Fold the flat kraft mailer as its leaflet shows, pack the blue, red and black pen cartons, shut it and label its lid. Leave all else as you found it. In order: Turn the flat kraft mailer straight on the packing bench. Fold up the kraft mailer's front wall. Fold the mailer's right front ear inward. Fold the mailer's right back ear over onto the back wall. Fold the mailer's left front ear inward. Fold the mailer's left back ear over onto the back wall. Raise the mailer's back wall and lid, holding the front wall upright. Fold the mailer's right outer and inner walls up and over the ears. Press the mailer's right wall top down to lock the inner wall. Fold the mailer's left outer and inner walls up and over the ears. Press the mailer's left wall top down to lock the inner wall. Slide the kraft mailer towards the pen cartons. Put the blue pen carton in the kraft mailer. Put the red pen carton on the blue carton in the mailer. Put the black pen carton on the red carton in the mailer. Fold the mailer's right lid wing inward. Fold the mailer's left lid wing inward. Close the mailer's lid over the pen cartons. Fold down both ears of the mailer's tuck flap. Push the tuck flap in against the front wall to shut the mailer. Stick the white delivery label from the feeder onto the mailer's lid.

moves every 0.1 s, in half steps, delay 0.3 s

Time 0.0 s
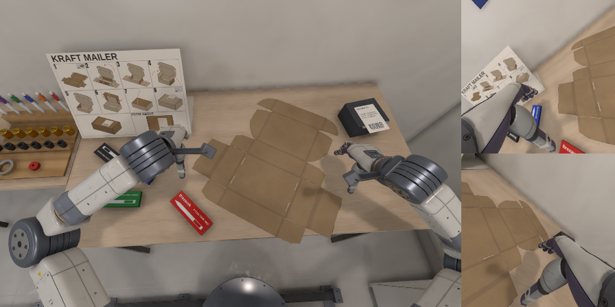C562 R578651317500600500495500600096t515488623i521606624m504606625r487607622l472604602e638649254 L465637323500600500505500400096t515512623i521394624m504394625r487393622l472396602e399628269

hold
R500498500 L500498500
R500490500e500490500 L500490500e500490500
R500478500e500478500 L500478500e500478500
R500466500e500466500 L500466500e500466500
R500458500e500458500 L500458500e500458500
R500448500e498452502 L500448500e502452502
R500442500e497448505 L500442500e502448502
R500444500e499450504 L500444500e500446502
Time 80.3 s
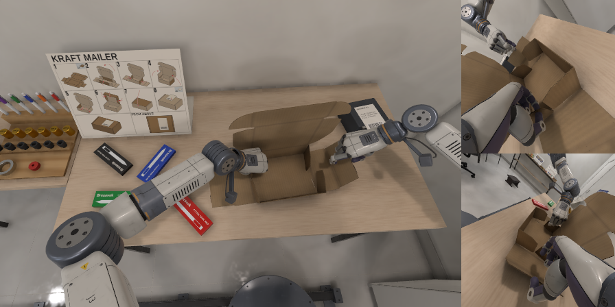C562 R585666329490599499402490486032t515514609i515580610m506544574r490541566l478539559e653616266 L515677328497597525401500488000t518464606i520451607m506455563r490457556l478458551e432613263

R482518500
Rt501500500
R498502502
hold
hold
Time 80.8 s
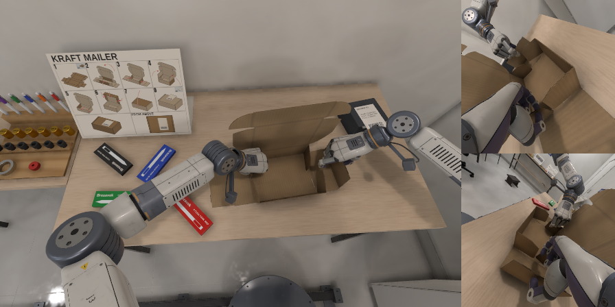C562 R579670328490599499402490486033t515514609i515580610m506544574r490541566l478539559e649619268 L515677328497597525401500488000t518464606i520451607m506455563r490457556l478458551e432613263

hold
hold
R500504504t501500500
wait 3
R533512508500498500500
R569524514
R596536520
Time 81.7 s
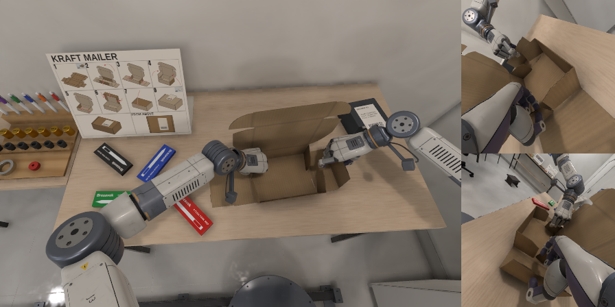C562 R579670328490599499402490486033t517513609i515580610m506544574r490541566l478539559e649619268 L515677328497597525401500488000t518464606i520451607m506455563r490457556l478458551e432613263

R592542519
R565548514t499500500
R529554508t498500500e492508501
R506548503
R496536502
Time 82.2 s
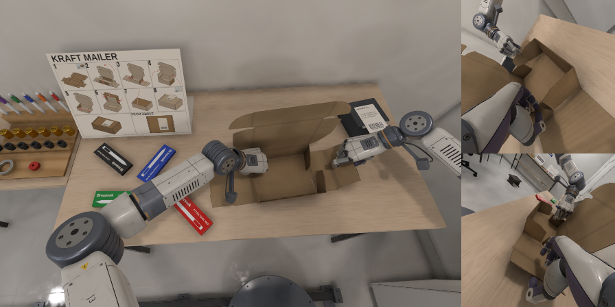C562 R594676331489599499402489485033t517513609i515580610m506544574r490541566l478539559e652620265 L515677328497597525401500488000t518464606i520451607m506455563r490457556l478458551e432613263

R494520501
R496510502
hold
hold
R492506501
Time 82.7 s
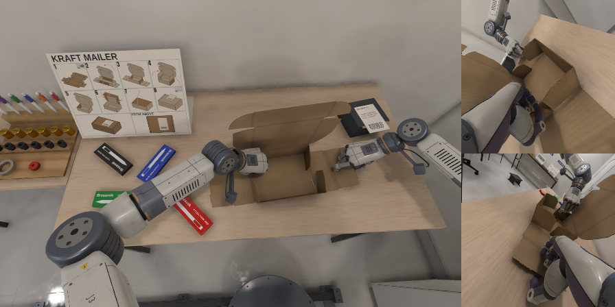C562 R597685332489599499402489485033t515514609i515580610m506544574r490541566l478539559e650622265 L515677328497597525401500488000t518464606i520451607m506455563r490457556l478458551e432613263

R484506498
R478506497t500499501i500501500
R478506497
R486504498
R492504499
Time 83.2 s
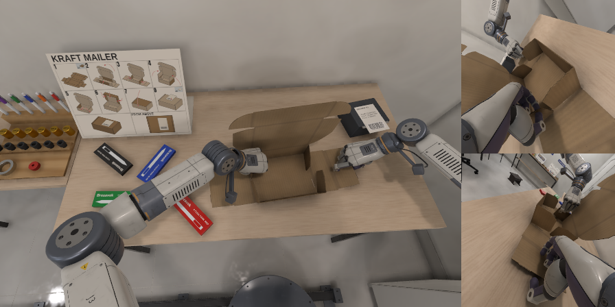C562 R596685332490599499402490485033t515514609i515580610m506544574r490541566l478539559e650622265 L515677328497597525401500488000t518464606i520451607m506455563r490457556l478458551e432613263

R498500500
R498496502
R498490502
R498484502
R498480502
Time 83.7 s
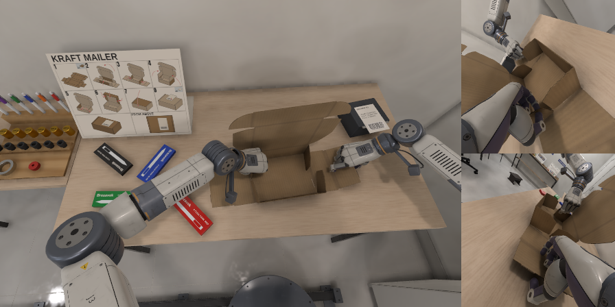C562 R594685331490599499402490485034t515513609i515581610m506544574r490541566l478539559e649622265 L515677328497597525401500488000t518464606i520451607m506455563r490457556l478458551e432613263

R498478502
R496474502
R496468502
R492464501
R488464501
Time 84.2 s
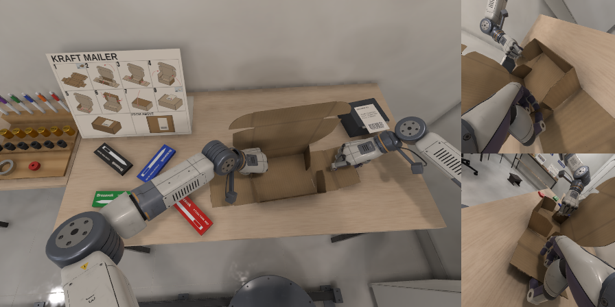C562 R593681331490599499402490485034t515513610i515581610m506544574r490541566l478539559e650621265 L515677328497597525401500488000t518464606i520451607m506455563r490457556l478458551e432613263

R484464500
R484462500
R482464500
R480468500e503486506 Lt502480486i504517487
R476482499e499490508
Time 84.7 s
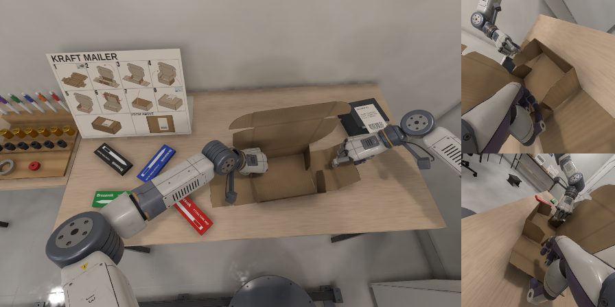C562 R591672330490599499402490485034t515513610i515581610m506544574r490541566l478539559e652619266 L515677328497597525401500488000t518464606i520451607m506455563r490457556l478458551e432613263

R472494499
R468510496
R464518496
R464524496
R470522498
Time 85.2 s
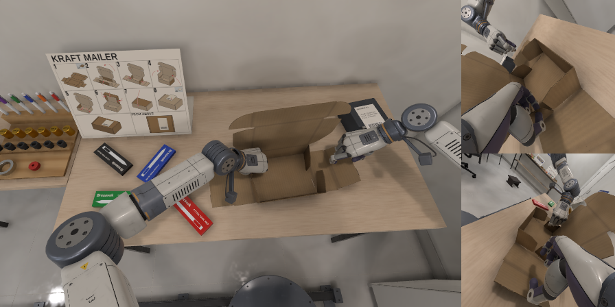C562 R586666330490599499402490485034t515513610i515581610m506544574r490541566l478539559e652616267 L515677328497597525401500488000t518464606i520451607m506455563r490457556l478458551e432613263

R484516500
hold
hold
hold
R533512508
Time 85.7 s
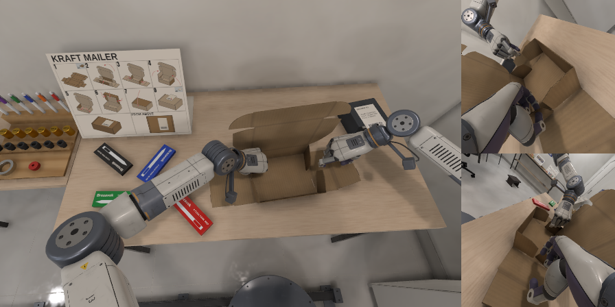C562 R578670329490599499402490485034t515513610i515581610m506544574r490541566l478539559e649619268 L515677328497597525401500488000t518464606i520451607m506455563r490457556l478458551e432613263

R567524514
R595536517
R593542515
R567548512
R531554508498500500500
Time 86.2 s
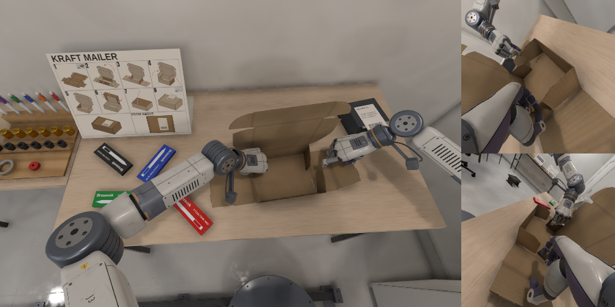C562 R582671329490599499402490485034t515513610i515581610m506544574r490541566l478539559e650619267 L515677328497597525401500488000t518464606i520451607m506455563r490457556l478458551e432613263

R503550504e487510505
R494536501
R494520501
hold
Rt500501500i500500501
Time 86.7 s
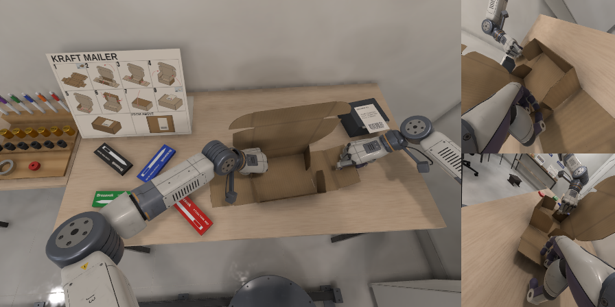C562 R597683332489599498402489485034t515513610i515581610m506544574r490541566l478539559e650622265 L515677328497597525401500488000t518464606i520451607m506455563r490457556l478458551e432613263

hold
hold
hold
hold
R490506499
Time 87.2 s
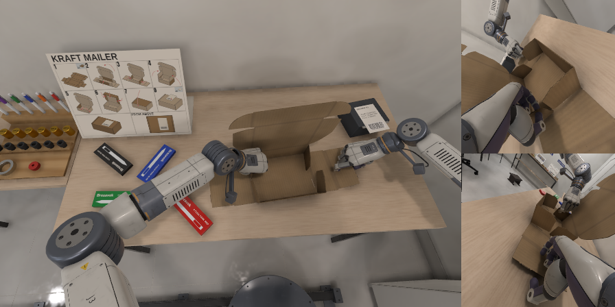C562 R597685332490599498402489485033t515514609i515580610m506544574r490541566l478539559e650622266 L515677328497597525401500488000t518464606i520451607m506455563r490457556l478458551e432613263

R482506498t500499500
R476506497
R478506497
R484504498
Rt501500501i500500499
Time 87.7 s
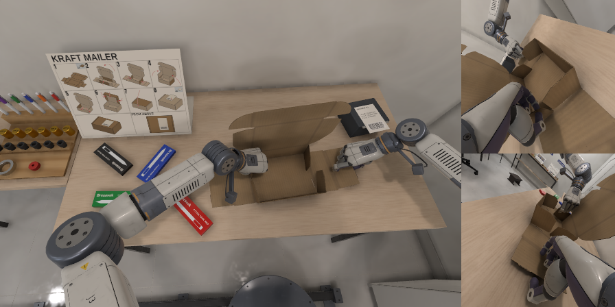C562 R596685331490599498402489485033t515514609i515580611m506544574r490541566l478539559e650622266 L515677328497597525401500488000t518464606i520451607m506455563r490457556l478458551e432613263

R498500502
R500494502
R500490502
R498484502
R498482502
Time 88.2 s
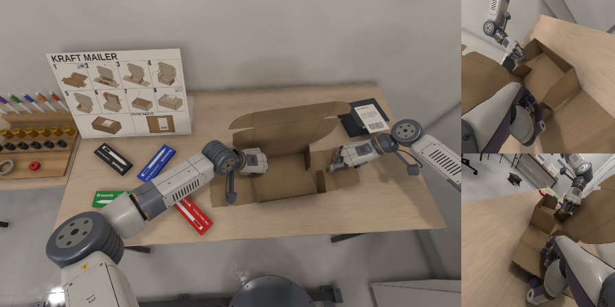C562 R593685331490599498402490485033t515513609i515580610m506544574r490541566l478539559e649622266 L515677328497597525401500488000t518464606i520451607m506455563r490457556l478458551e432613263

R498478502
R496474502
R494468501
R492464501
R488462501
